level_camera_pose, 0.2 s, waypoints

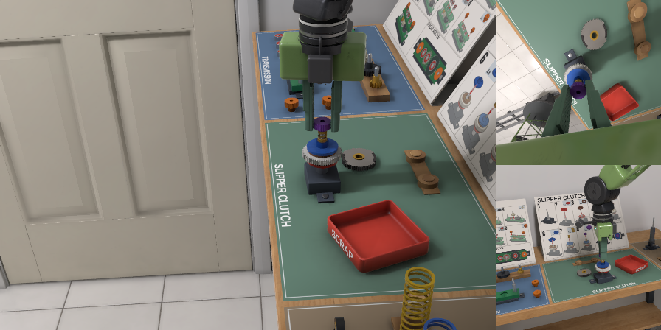R 83 440 791, 0 100 0, 98 0 -19, 25. Camera 534, -3 53 85, 100 6 0
R521610448500600500598500481025

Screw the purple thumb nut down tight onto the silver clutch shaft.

R521610448500600500585500447012
